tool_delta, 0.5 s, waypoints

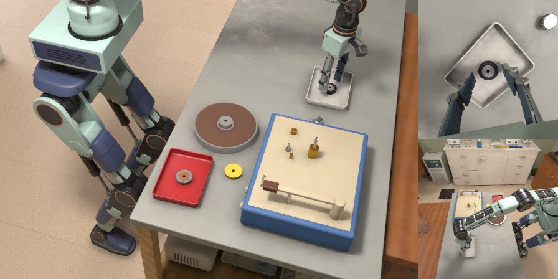R 376 1000 1127, 0 100 0, -74 0 -68, 60. Base. Camera 1822, 1 75 66, 100 -1 0

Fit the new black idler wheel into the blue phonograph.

R500500512500501499477 B500500500
